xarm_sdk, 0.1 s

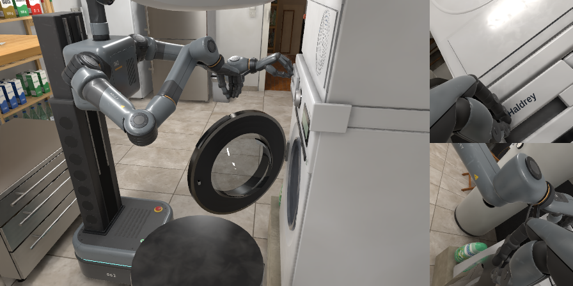R 551 5 986, 18 -6 -98, 59 81 6, 1, tips 17 36 123, 24 55 124, 6 52 125, -13 52 121. L 773 103 1051, 85 -8 -52, -52 6 -85, 0, tips 16 -40 123, 24 -51 124, 6 -49 124, -13 -51 121. Camera 682 -1104 1365, -15 87 -47, 99 17 0
right.set_servo_cartesian([550.7, 4.8, 985.5, 176.4, 10.5, 143.2])
right.set_gripper_position(6)
right.move_thumb(16.9, 36.2, 123.4)
right.move_index(24.2, 54.5, 124.4)
right.move_middle(5.6, 52.2, 124.7)
right.move_ring(-13.0, 52.1, 121.4)
left.set_servo_cartesian([773.3, 102.9, 1050.7, -121.5, 0.4, -95.5])
left.set_gripper_position(0)
left.move_thumb(16.2, -40.4, 122.7)
left.move_index(23.9, -51.4, 124.4)
left.move_middle(5.6, -49.5, 123.7)
left.move_ring(-12.9, -51.3, 121.3)

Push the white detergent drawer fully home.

right.set_servo_cartesian([535.2, 1.5, 940.4, 176.1, 10.1, 142.2])
right.set_gripper_position(0)
right.move_thumb(16.9, 40.2, 123.4)
right.move_index(24.2, 51.2, 124.2)
right.move_middle(5.6, 51.6, 124.6)
right.move_ring(-12.6, 52.0, 121.4)
left.set_servo_cartesian([783.5, 103.1, 1050.5, -121.8, 0.2, -94.9])
left.set_gripper_position(3)
left.move_thumb(17.3, -43.5, 122.6)
left.move_index(23.9, -49.8, 123.7)
left.move_middle(5.6, -49.8, 123.9)
left.move_ring(-12.5, -51.2, 121.3)
